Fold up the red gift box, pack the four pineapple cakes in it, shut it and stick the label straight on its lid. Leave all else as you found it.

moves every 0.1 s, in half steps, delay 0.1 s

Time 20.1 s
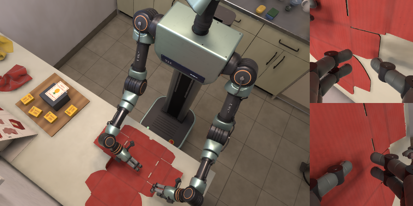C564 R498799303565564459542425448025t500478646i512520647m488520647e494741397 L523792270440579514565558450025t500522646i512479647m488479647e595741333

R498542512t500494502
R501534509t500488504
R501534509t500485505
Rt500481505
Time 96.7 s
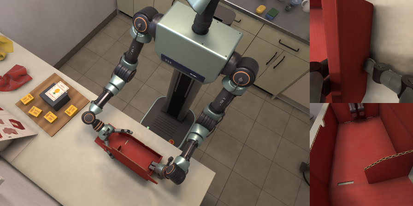C564 R475794331574547451440513421126t500415639i512581642m488582642e479748421 L522801299466591523576541448006t500510641i512487644m488488644e585748352

R457484531t500494495m500508494
R473490519t500496497i500507495
R489496507
hold
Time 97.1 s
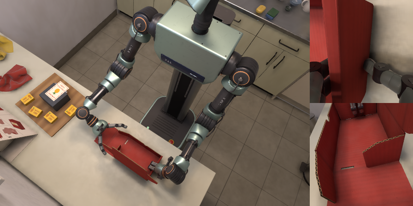C564 R468792336574547451440513421126t500409634i512589637m488590636e474747425 L521801299467591523576540448006t500510641i512488644m488488644e585748352

hold
R504478528488494507500t500502502i500497503m500497503 L501508504
R508460550476488511500t500510508i500489508m500489508 Lt500491497
R520456529470484510500i500489508m500489508
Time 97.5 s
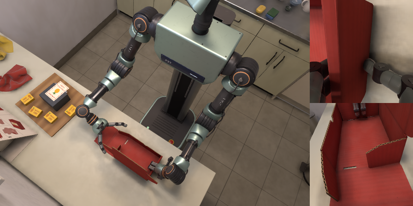C564 R468789339573547451442506419126t500409635i512589637m488589637e474747427 L522801299467591523576541449005t500510641i512488644m488488644e585748352

R531458487468482503500t500512508i500487508m500487508
R539460455468480496500t500513505i500487505m500487505
R540464445468480494500t500512503i500487503m500487503 Lt500489497i500516493m500516494
R548466439470480495500t500509502i500489502m500489502
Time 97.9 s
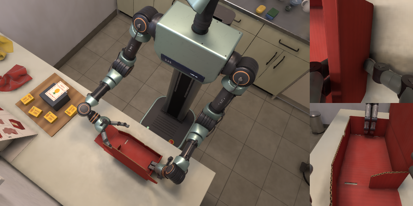C564 R474781336579536451452486413126t500424644i512574646m488574646e476748429 L521801299467591523576541449005t500510641i512488644m488488644e585748352

R556472440474484496500t500503500i500487500m500487500
R572486436484490499500t500501500i500488500m500488500
R581502439t500503500i500489500m500489500
R587506441t500511500i500488500m500489500
